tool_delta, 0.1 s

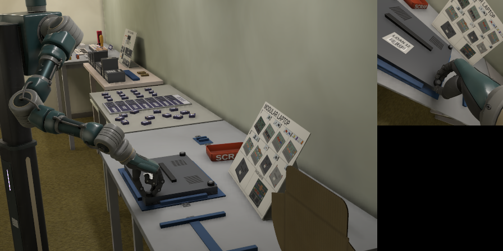R -155 655 1540, 2 100 1, 95 -3 32, 16, tips 11 31 124, 25 61 125, 7 63 125, -9 41 58, -21 41 52. Base. Camera 704, -1 28 96, 100 4 0

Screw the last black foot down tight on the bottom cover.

R500499499500499514485t508508498i498495499m499494498r499501498l500500500 B500500500
